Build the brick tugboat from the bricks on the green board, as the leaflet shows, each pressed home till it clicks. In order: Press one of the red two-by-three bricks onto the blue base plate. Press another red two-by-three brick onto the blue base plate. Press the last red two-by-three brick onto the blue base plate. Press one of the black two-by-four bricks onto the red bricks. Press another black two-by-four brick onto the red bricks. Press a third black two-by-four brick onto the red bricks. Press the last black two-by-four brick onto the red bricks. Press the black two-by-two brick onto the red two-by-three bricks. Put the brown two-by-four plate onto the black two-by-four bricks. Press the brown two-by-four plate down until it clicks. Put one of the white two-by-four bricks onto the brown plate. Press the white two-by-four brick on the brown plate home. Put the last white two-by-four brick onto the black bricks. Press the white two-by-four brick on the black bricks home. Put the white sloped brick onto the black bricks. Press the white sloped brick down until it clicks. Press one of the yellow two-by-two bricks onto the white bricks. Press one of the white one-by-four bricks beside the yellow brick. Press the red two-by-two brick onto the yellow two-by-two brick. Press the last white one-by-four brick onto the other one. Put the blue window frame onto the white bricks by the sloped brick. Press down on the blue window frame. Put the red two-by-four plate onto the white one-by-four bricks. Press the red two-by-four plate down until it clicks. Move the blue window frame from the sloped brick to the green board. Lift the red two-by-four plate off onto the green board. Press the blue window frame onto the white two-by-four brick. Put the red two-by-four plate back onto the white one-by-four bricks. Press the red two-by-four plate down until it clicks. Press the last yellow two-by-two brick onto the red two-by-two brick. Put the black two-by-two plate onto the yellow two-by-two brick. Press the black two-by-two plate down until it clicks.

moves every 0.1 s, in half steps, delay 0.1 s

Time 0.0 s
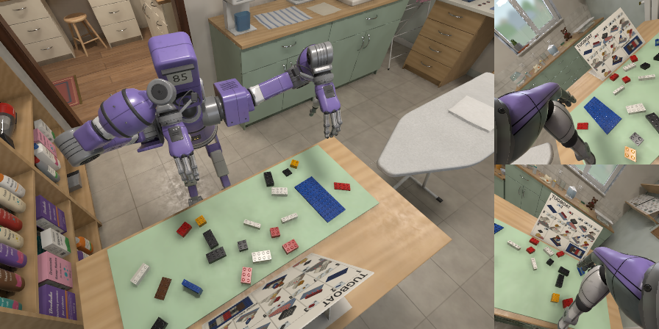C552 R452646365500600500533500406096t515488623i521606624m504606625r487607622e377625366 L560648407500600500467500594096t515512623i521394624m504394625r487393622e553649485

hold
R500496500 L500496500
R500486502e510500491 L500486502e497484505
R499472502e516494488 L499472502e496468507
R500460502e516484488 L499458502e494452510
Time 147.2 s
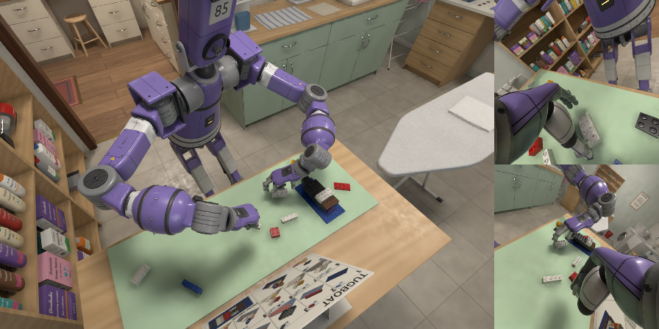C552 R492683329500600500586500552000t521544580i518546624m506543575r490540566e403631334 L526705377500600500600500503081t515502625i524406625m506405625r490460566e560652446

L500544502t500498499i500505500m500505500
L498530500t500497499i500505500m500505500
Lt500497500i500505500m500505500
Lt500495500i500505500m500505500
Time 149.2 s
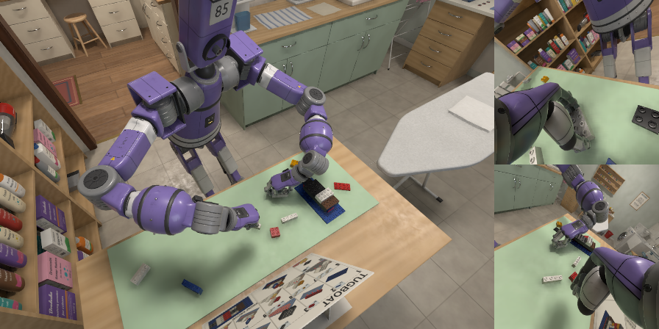C552 R492683329500600500586500552000t521544580i518546624m506543575r490540566e403631334 L527709377500600500600500504057t515491624i523418625m506418625r490459558e560654446

L536442496500486500500r500499498
L564444493500474502500
L584446490500466502500
L590448491500462500500e520462522
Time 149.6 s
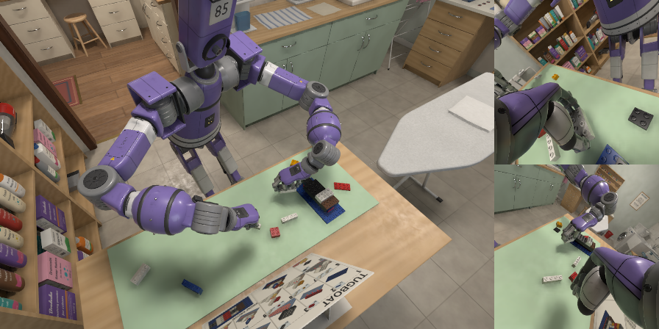C552 R492683329500600500586500552000t521544580i518546624m506543575r490540566e403631334 L538698376499600500598501519057t515491624i523418625m506418625r490458556e563649450

L594448490500462500500
L594452490500462500500
L588468489500464500500
L576486490500468498500
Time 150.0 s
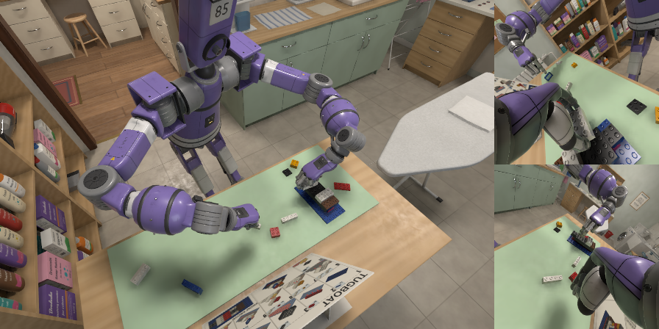C552 R492683329500600500586500552000t521544580i518546624m506543575r490540566e403631334 L556688374499600500590501544057t515491624i523418625m506418625r490458556e565642453

L548514495500480498500
L518532498500492498500
L502528500
L500510500
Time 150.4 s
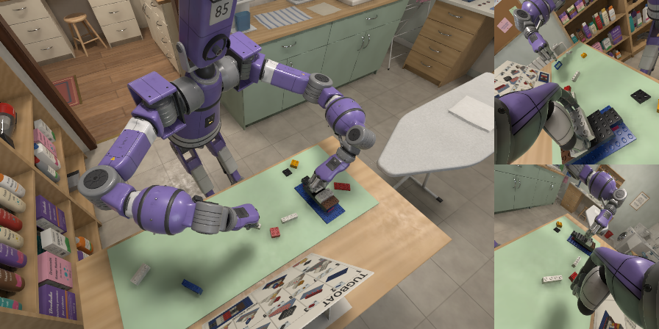C552 R492683329500600500586500552000t521544580i518546624m506543575r490540566e403631334 L563692373500600500585500553057t515491624i523418625m506418625r490458556e565644453

hold
hold
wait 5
L502506501
L503514503
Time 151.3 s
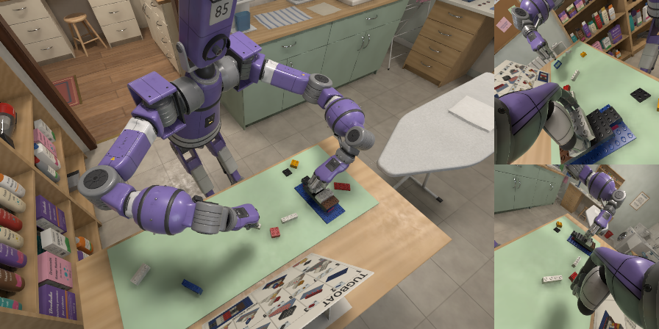C552 R492683329500600500586500552000t521544580i518546624m506543575r490540566e403631334 L563693374500600500585500552057t515491624i523418625m506418625r490458556e565644453

L503522503
L502526501500498500500
L503522497t501468495i499517498r500499500
L503516495
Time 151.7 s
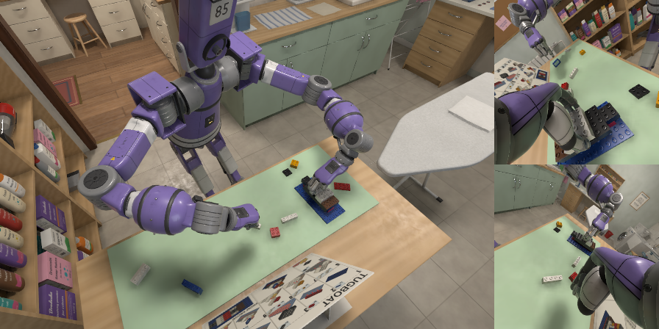C552 R492683329500600500586500552000t521544580i518546624m506543575r490540566e403631334 L563697374500600500585500553057t515491624i523418625m506418625r490458556e565647453

L501508496
L500504498
L495502497
L493502496
